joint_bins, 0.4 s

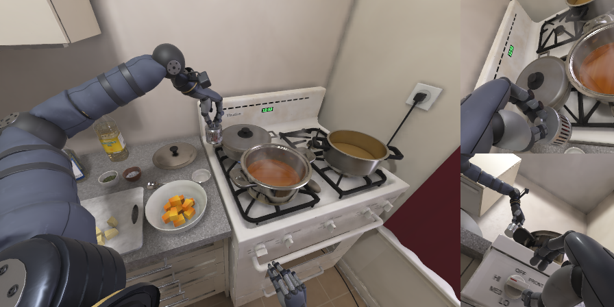R joints 21 16 -86 54 34 83 0, 382 48 821, 50 86 1, 1 -2 100, 35, tips 15 22 125, 23 72 125, 6 72 125, -10 40 66, -21 39 60. L joints 108 74 -87 103 88 -74 19, 533 371 1194, 0 -1 -100, -98 20 0, 6, tips 14 -39 124, 24 -59 125, 6 -62 125, -10 -43 56, -22 -42 51. Torso joints 749. Base. Head 32 38. Camera 124 46 1474, 67 42 -61, 53 -85 0

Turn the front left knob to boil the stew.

128 128 128 128 128 128 128 92 128 128 128 128 128 128 128 128 128 128 128 128 128 128 128 128 128 128 128 128 128 128 0 128 128 128 128 128 128 128 128 128 128 128 128 128 128 128 128 128 128 128 128 128
